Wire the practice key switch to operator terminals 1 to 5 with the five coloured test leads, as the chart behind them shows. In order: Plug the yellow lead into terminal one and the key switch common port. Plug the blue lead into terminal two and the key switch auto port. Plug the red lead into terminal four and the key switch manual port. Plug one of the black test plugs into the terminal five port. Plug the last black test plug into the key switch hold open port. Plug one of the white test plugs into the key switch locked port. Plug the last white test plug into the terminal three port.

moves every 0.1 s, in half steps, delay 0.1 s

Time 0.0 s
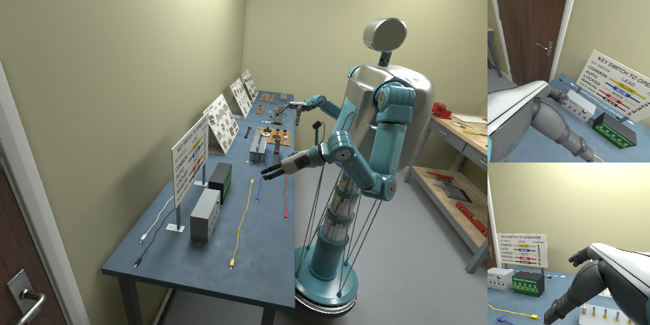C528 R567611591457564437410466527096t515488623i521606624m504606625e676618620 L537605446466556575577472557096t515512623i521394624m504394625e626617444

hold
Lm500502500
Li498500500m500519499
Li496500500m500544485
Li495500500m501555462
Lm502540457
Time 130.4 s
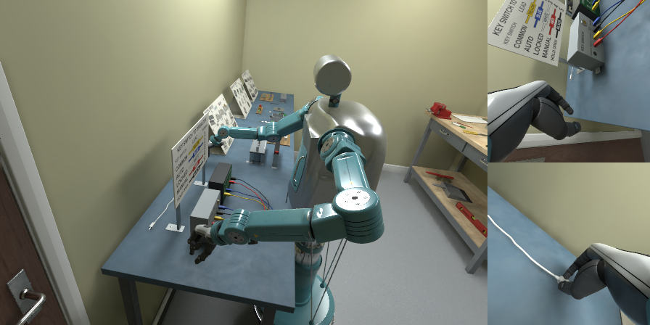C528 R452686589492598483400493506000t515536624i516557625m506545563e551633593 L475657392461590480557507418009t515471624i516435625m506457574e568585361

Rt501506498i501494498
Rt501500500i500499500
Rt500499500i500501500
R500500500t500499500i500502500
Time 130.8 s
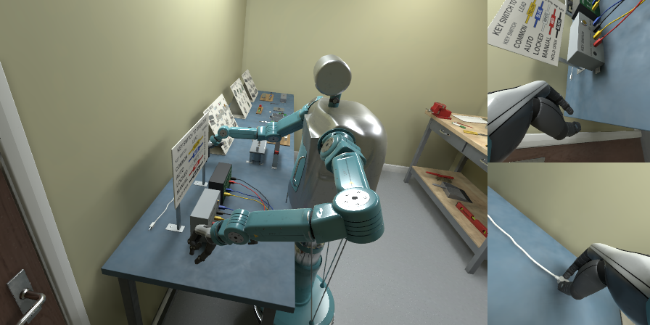C528 R452686589492598483400493506002t516535624i516558626m506545563e551633593 L475657392461590480557507418009t515471624i516435625m506457574e568585361

Rt500498500i500502500
Rt500498500i500503500
Rt500497500i500503500
Ri499504500m500500502
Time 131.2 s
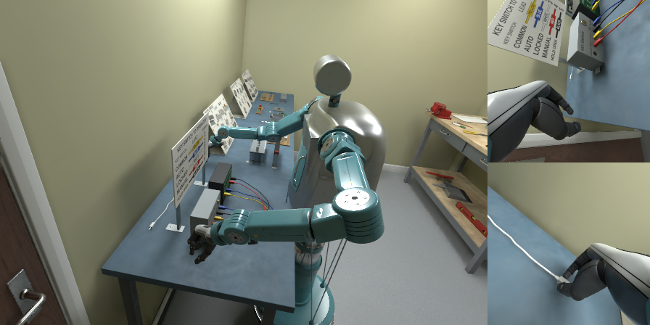C528 R452686589492598483400493506005t516532624i516560625m506545563e551633593 L475657392461590480557507418009t515471624i516435625m506457574e568585361

Rt500498500m500499507
Rm500499505
Rt500499500i500501500m500499507
R500498500m500500505
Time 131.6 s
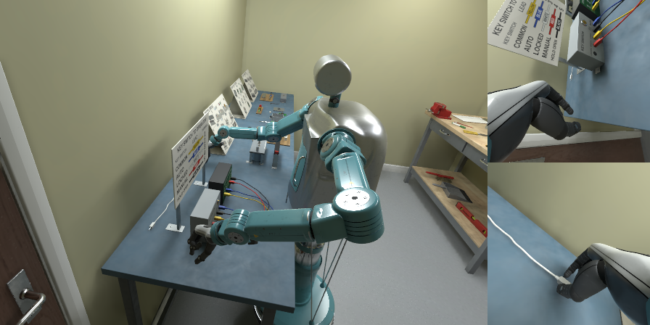C528 R452686589492598483400493506009t515530624i515564626m506544568e551633593 L475657392461590480557507418009t515471624i516435625m506457574e568585361

R500494500505500502500m500500505
R499490498516500500500
R500486496526500497500
R501482493533502498500
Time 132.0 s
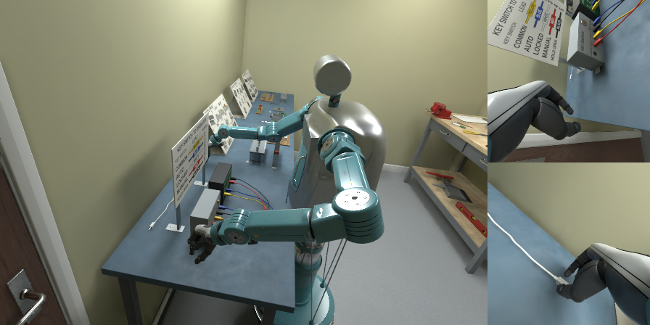C528 R452685589493599490400493505009t515530624i515564626m506543574e551633593 L475657392461590480557507418009t515471624i516435625m506457574e568585361

R501480493537502497500
R500480491537502497500
R498480492537502497500
R499482494536502498500
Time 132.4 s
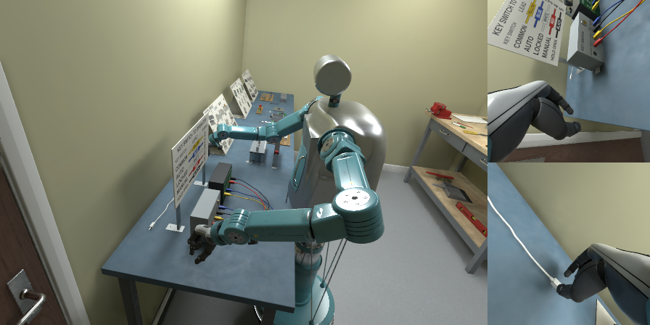C528 R452681589494598516400493505009t515530624i515564626m506543574e550633592 L475657392461590480557507418009t515471624i516435625m506457574e568585361

R499484494531502499500
R500486496527502499500
R500490496522502499500
R500492496516502500500
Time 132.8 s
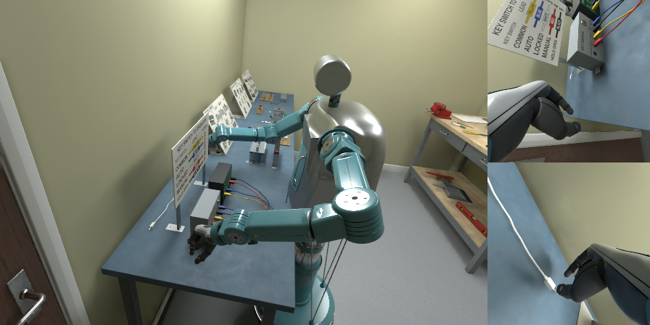C528 R452677589495593537400493505009t515530624i515564626m506543574e548634589 L475657392461590480557507418009t515471624i516435625m506457574e568585361

R501496497509500500500
R500498500504500500500
hold
hold
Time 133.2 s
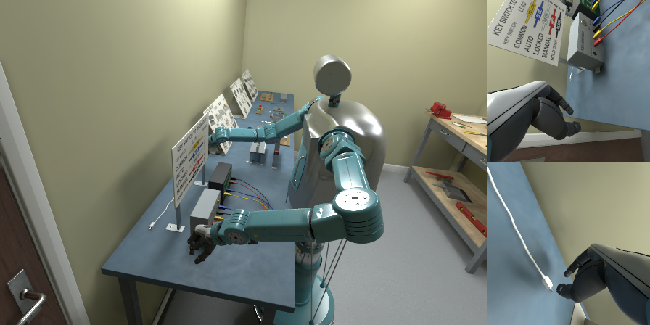C528 R452676588496590543400493505009t515530624i515564626m506543574e548634588 L475657392461590480557507418009t515471624i516435625m506457574e568585361

R498516501499504498500
R498530501499508498500
R497540499500508500500
R497538499500506500500
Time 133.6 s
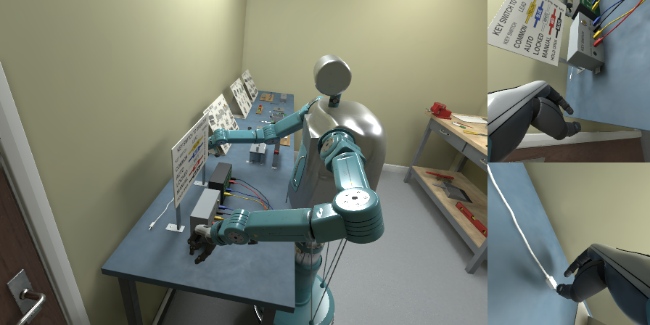C528 R451680589498590543401493509009t515530624i515564626m506543574e547634586 L475657392461590480557507418009t515471624i516435625m506457574e568585361

R500532500
R500524500
hold
R500504500
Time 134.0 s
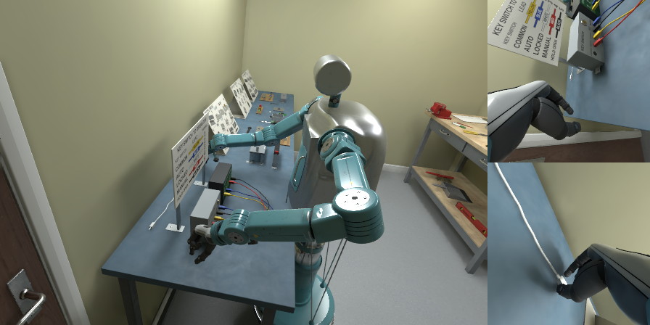C528 R451686589499590543401494511009t515530624i515564626m506543574e546635583 L475657392461590480557507418009t515471624i516435625m506457574e568585361

hold
Rt500499500
hold
Rt500504500i500495500
hold
Ri500494500
Rt501504500i501494500
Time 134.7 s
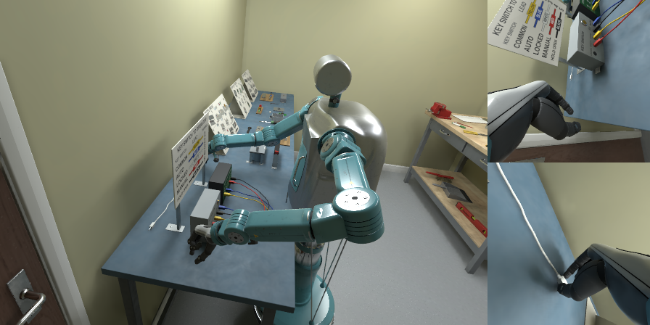C528 R451686588499590543401494511004t515533624i515560626m506543574e546635583 L475657392461590480557507418009t515471624i516435625m506457574e568585361

Ri501494500
Rt500501500i500497500
Rt501504499i501494498
Rt501508497i502490496m500500497
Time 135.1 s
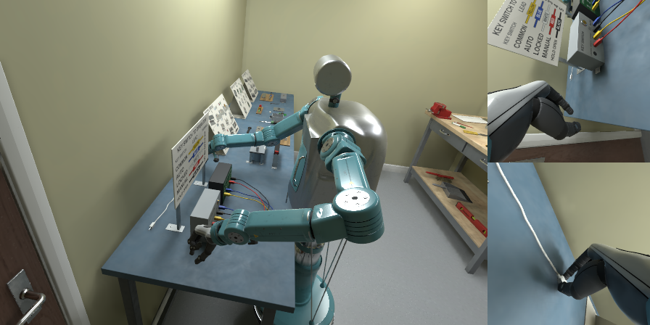C528 R451686588499590543401494511002t515534624i516557626m506544574e546635583 L475657392461590480557507418009t515471624i516435625m506457574e568585361

Rt501507498i501493497
Rt501506498i501496498m500500497
Rm500500497
Rm500500497
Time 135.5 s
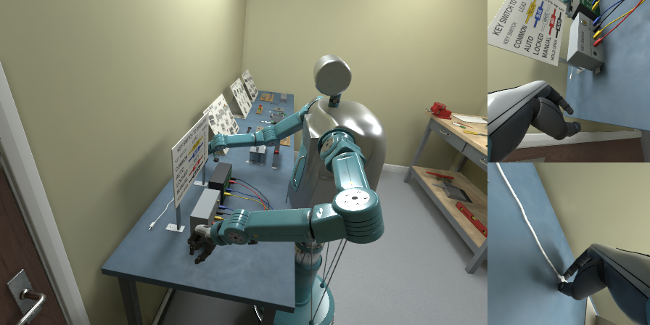C528 R451686588499590543401494511001t515534624i516556625m507544571e546635583 L475657392461590480557507418009t515471624i516435625m506457574e568585361

Rt501505499m500500497
hold
Ri500494498m500500497
R500498500
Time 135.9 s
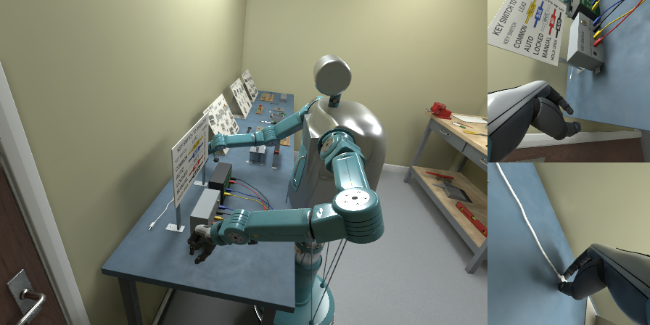C528 R451686588499590543401494511001t515535624i517557625m507544567e546635583 L475657392461590480557507418009t515471624i516435625m506457574e568585361

R500480500500500504500
R502456503500498509500e511496528
R509430516501496513500
R515418531500494516500
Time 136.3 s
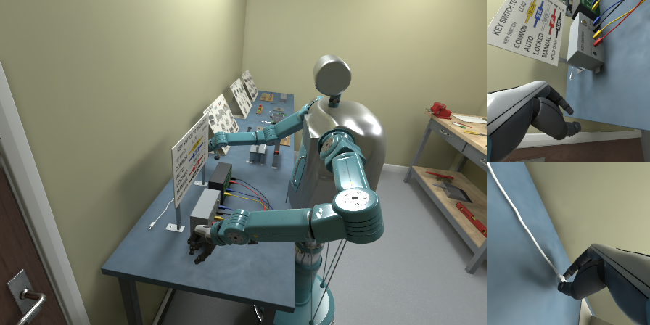C528 R451680589494590543401489510001t515534624i516556625m507544565e547635586 L475657392461590480557507418009t515471624i516435625m506457574e568585361

R522426556499494519500t501506498i501494498m500501499
R530442579500494521500t501508498i501492498
R535458595502494520500t501509497i501491497m500501498
R537470600501494518500t501507498i501492498
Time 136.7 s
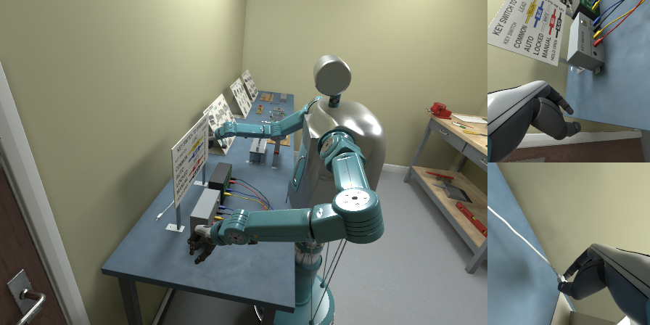C528 R456666602480588542403476505001t515535624i516556625m507545564e557634599 L475657392461590480557507418009t515471624i516435625m506457574e568585361

R535478597501494518500t501505499i501495499
R533480589500494516500m500500501
R528484576501494513500i501495498e550470545
R522486561501496511500m500499501e540472535
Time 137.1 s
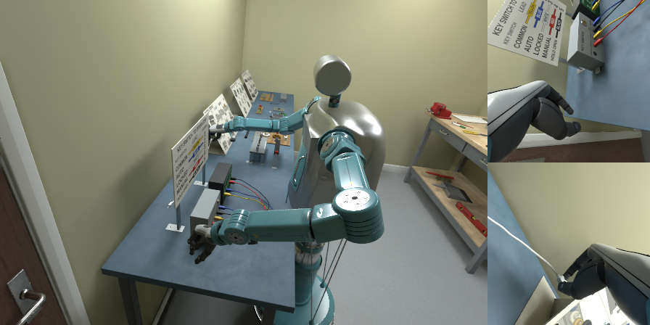C528 R463661621468585542407464501002t515534624i516556626m507545564e571629612 L475657392461590480557507418009t515471624i516435625m506457574e568585361

R516490546500498509500
R512492534
R506496519
hold
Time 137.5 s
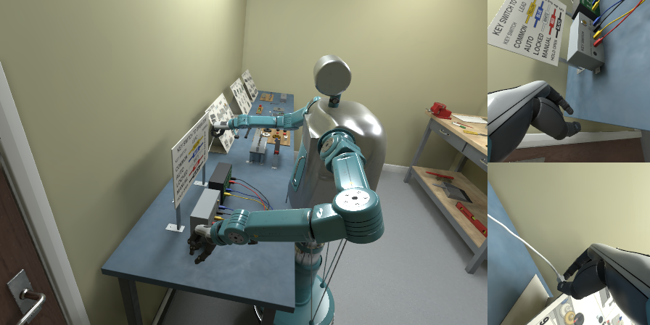C528 R466659630463583541409460499001t516534624i516556625m507544565e578625617 L475657392461590480557507418009t515471624i516435625m506457574e568585361

R501500502501500502500
hold
R500500500
hold
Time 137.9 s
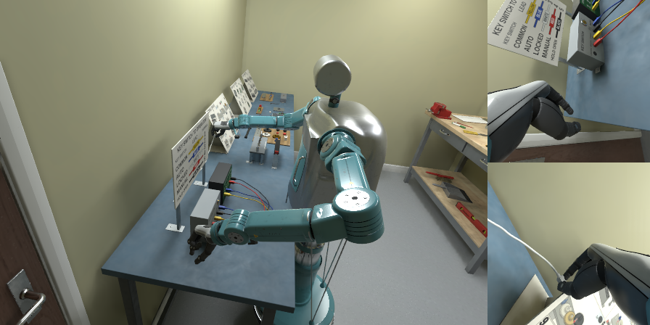C528 R466659630462583542409459499001t516534624i516556625m507544565e578625618 L475657392461590480557507418009t515471624i516435625m506457574e568585361

Rt499505498m500500501
B498504500
B492514500
L501500497 B484527500
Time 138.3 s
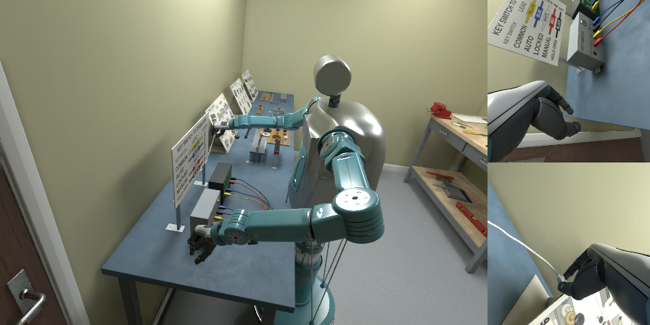C528 R466659629462583541409459499001t515534624i516556625m507544565e578625617 L475657391461590480557507418009t515471624i516435625m506457574e568585361

L503500494501500502500 B478538500
B474545500
B473547500
B476542500
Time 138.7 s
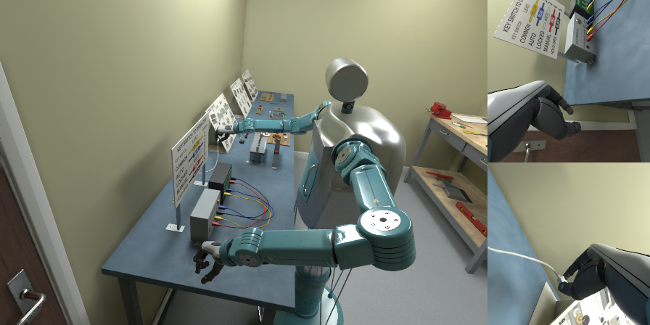C528 R474659611462583542409459499001t515534624i516556625m507544565e585624601 L483657373461590480557507418009t515471624i516435625m506457574e575585345

B481532500
L497500504 B489519500
hold
hold
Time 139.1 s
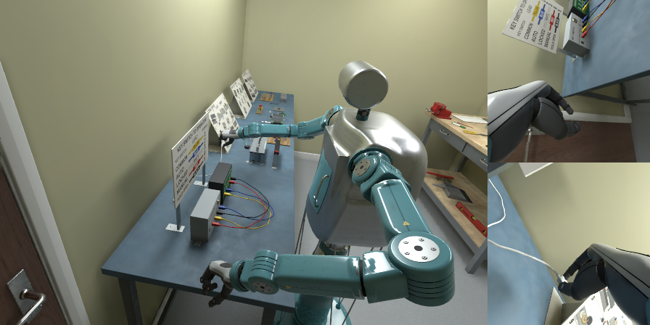C528 R480658597462583542409459499001t515534624i516556625m507544565e592625586 L489657359461590481557508418009t515471624i516435625m506457574e582585330

hold
hold
hold
hold
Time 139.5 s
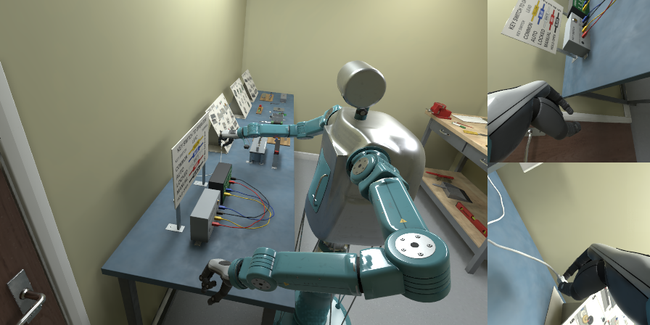C528 R480659599462583542409459499001t515534624i516556625m507544565e592625586 L489657360461590480557507418009t515471624i516435625m506457574e582585330

hold
L500500500
hold
hold
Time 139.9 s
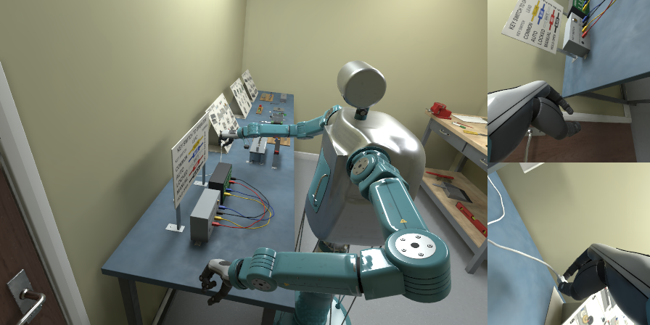C528 R480659598462583542409459499001t515534624i516556625m507544565e592625586 L489657360461590480557507418009t515471624i516435625m506457574e582585330

R500478504
R499452507499498503500
R500422512500496504500
R502404515500494504500
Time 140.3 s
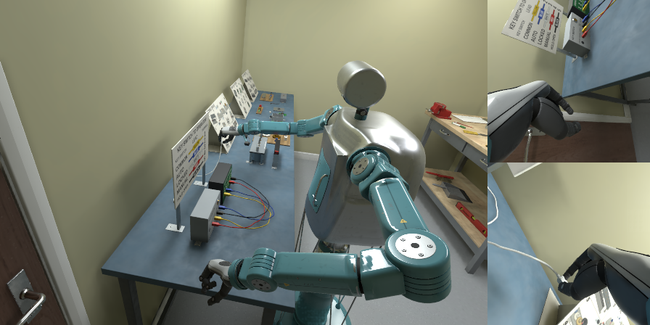C528 R480653599461582541409458499001t515534624i516556625m507544565e592622587 L489657360461590480557507418009t515471624i516435625m506457574e582585330

R502384520498492505500t502505499
R502374520499492507500
R502372520499494507500
R501376518499494507500
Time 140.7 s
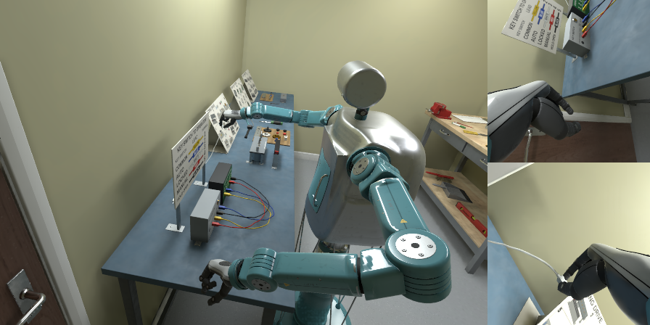C528 R480628603455581539411454494001t515534624i516556625m507544565e594610593 L489657360461590480557507418009t515471624i516435625m506457574e582585330

R501384518498494505500
R501394518498494505500
R500404516498494505500
R501412513500494504500
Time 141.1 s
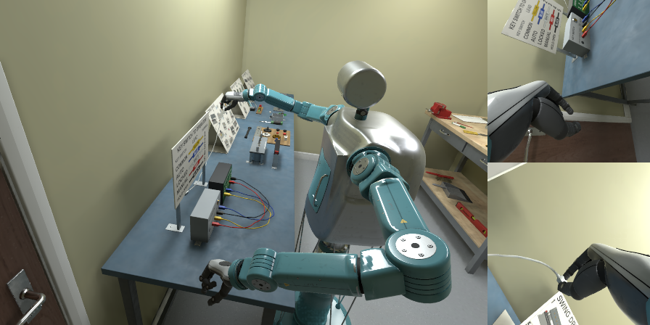C528 R480605607451579536414450491001t516534624i516556625m507544565e593601596 L489657360461590480557507418009t515471624i516435625m506457574e582585330

R501420513500496504500
R500426512500496504500
R500434512500496504500
R501440511500496504500
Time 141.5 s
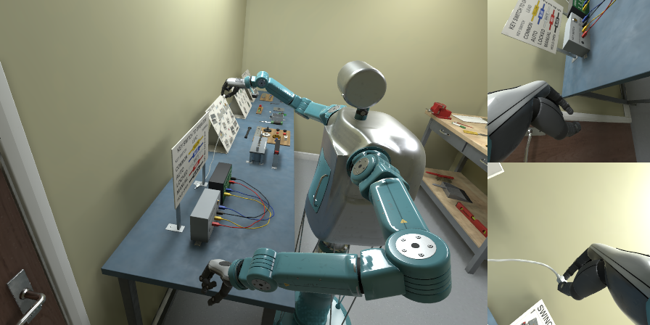C528 R479588609447577535416448488001t516534624i516556625m507544565e590597596 L489657360461590480557507418009t515471624i516435625m506457574e582585330

R500446509
R499450507499498503500
R501452506499498503500
R505454504499498503500
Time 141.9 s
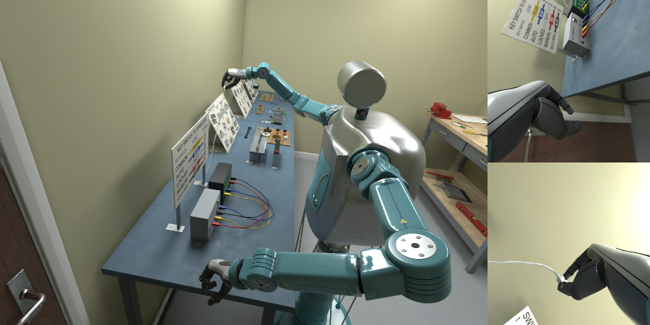C528 R479577611445576533417446486001t516534624i516556625m507544565e585594595 L489657360461590480557507418009t515471624i516435625m506457574e582585330

R509456500500498504500
R515458494502496503500
R523464487502490499500
R529472482503484496500
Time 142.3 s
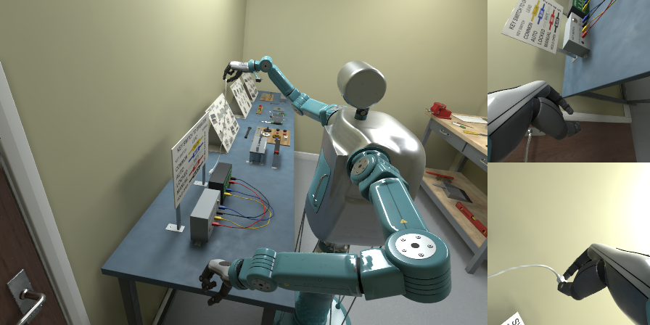C528 R482568610442575532419444484001t516534624i516556625m507544565e583591595 L489657360461590480557507418009t515471624i516435625m506457574e582585330

R537482472502480495500
R547488465503478494500
R553494459502476492500t500506498
R555498456502476492500t501508498i501493498m500500499
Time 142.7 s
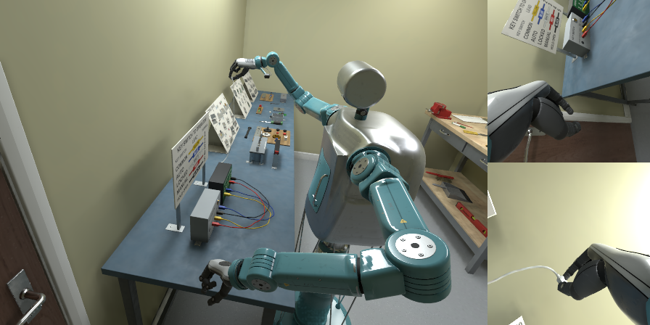C528 R490565604441577526420448471001t516534624i516556625m507544565e587589596 L489657360461590480557507418009t515471624i516435625m506457574e582585330

R556500453502476492500t501509497i501492497m500501498e550488511
R556500453502476492500t501510497i501491497e551484510
R556500453502476492500t501511496i501489496
R554502454502476492500t501512496i502488496m500500499
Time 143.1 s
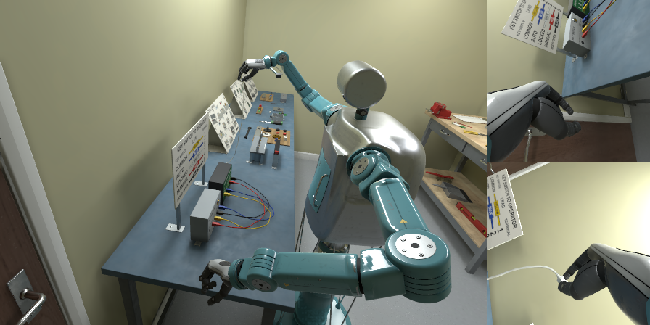C528 R502564594442579517423453457001t515535624i516556625m507545564e597587599 L489657360461590480557507418009t515471624i516435625m506457574e582585330

R554500457502478492500
R552500457502478492500
R544500464502482495500
R533500473500486496500
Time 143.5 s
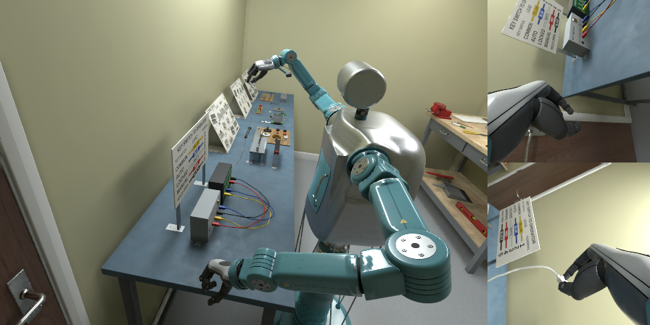C528 R513565585444582510429458444000t515535624i516556626m507545563e607583599 L489657360461590480557507418009t515471624i516435625m506457574e582585330

R517500486501492497500
Rt501508498i501492497
R500502500499498498500t501504499i501495498
Rm500500501
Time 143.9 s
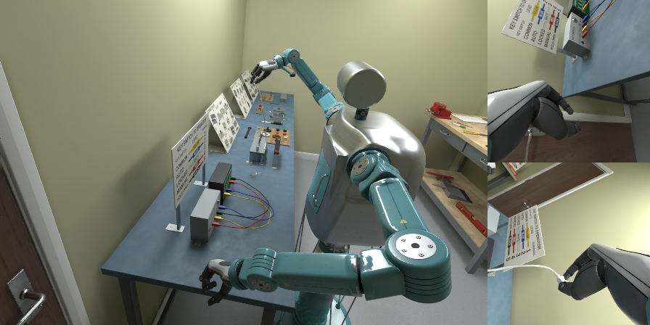C528 R516565582444583508431459440001t515535624i516556625m507545563e611580599 L489657360461590480557507418009t515471624i516435625m506457574e582585330

R500500500i501496499
Rm500499502
hold
hold
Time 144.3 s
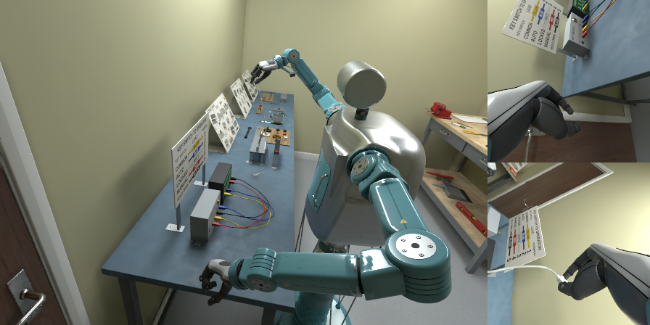C528 R516565582445583507431459440001t515535624i516557626m507545565e611581599 L489657360461590480557507418009t515471624i516435625m506457574e582585330

hold
hold
hold
hold
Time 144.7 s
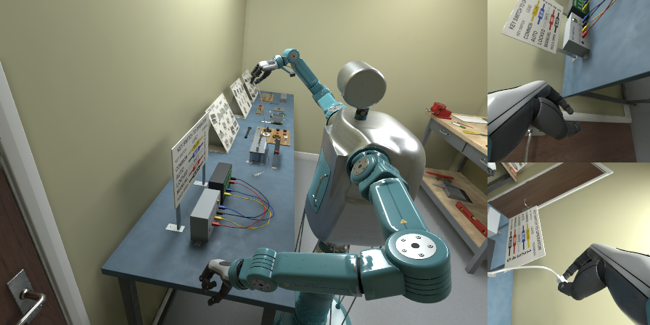C528 R516565582445583508431459440001t515535624i516557626m507544565e611581599 L489657360461590480557507418009t515471624i516435625m506457574e582585330

hold
hold
hold
hold
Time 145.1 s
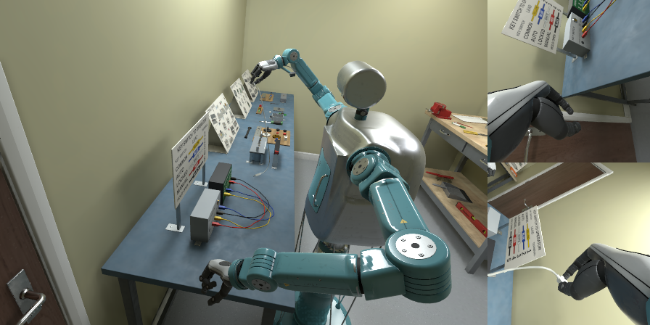C528 R516565582445583508431459440001t515535624i516557626m507544565e611581599 L489657360461590480557507418009t515471624i516435625m506457574e582585330

hold
hold
hold
hold
